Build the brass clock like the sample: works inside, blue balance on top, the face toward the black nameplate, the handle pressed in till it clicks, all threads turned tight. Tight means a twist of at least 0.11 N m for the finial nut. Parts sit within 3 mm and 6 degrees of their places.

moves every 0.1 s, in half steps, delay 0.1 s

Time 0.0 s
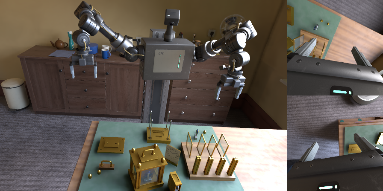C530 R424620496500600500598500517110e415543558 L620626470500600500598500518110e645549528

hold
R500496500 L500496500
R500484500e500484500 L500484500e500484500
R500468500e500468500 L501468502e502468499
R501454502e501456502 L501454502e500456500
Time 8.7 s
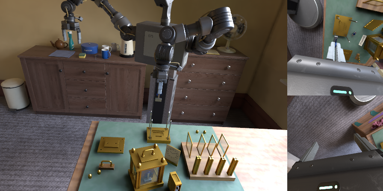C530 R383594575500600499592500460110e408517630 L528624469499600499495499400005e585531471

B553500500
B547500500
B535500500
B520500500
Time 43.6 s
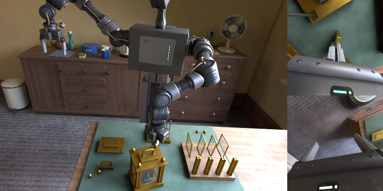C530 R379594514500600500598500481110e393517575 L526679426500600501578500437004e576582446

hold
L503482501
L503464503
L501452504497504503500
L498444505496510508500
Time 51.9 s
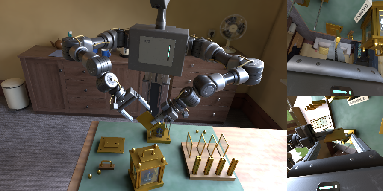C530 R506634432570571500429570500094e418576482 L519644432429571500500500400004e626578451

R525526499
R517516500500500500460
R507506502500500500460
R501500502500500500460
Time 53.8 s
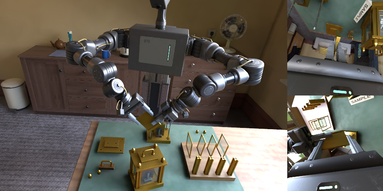C530 R512639432570571500429570500072e422579480 L519644432429571500500500400016e626578451

hold
hold
L503498501
L513486501
L526474501
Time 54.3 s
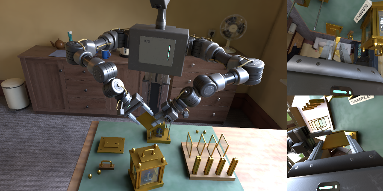C530 R512639432570571500429570500072e422579480 L520643432429571500500500400029e627577452

L537464501e533470515
R501498502 L544458505
L557464511500500494500
L569478519501500485500
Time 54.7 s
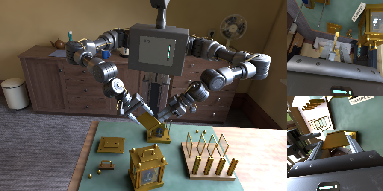C530 R512639432570571500429570500072e422579480 L529636433430571500500500400029e633573455

L585490532501500474500
L597498543500502466500
L607502545500502461500e530448529
L609502547500502461500e526448531
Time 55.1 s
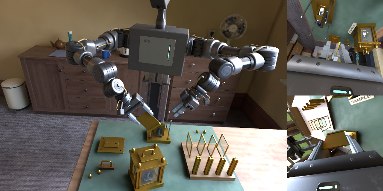C530 R512639432570571500429570500072e422579480 L548634440445584500500500400029e642565461

L610502549500502461500
L610502549500502461500
L614502547500502460500
L609500547500500461500
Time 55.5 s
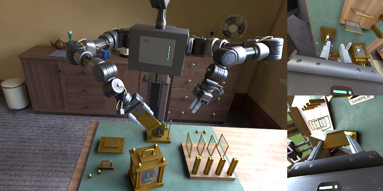C530 R512639432570571500429570500072e422579480 L572634450471596500498499400029e649555468

L599498542501500463500e510470520
L588498535501502468500e503462520
L563498526502502476500e499464515
L540498517501500485500e495478508
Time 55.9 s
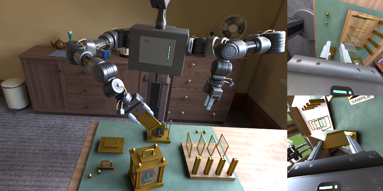C530 R512639432570571500429570500072e422579480 L593634458494600500498500400029e653549474

L521500509501500491500
hold
hold
hold
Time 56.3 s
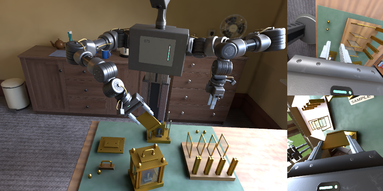C530 R512639432570571500429570500072e422579480 L597634460500600500498500400029e653546475

R502478506499500503500
R507456512499500509500
R520446531500500523500
R537450554501498536500
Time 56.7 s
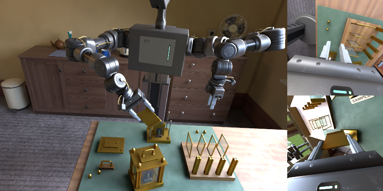C530 R514632435564577500423564500072e424572479 L596634460500600500498500400029e653546475

R551462573500498547500
R559480585499498554500
R561502588498500558500e648414485
R556524586499500556500
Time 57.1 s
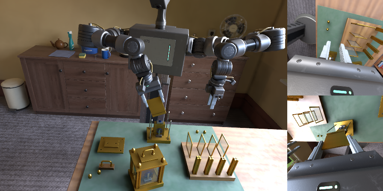C530 R526628453530596500404530500072e448552475 L597634460500600500498500400029e653546475

R544554573500498547500
R532576550500498534500e623500503
R515582529500500522500e586514502
R504574509500500511500e543534495
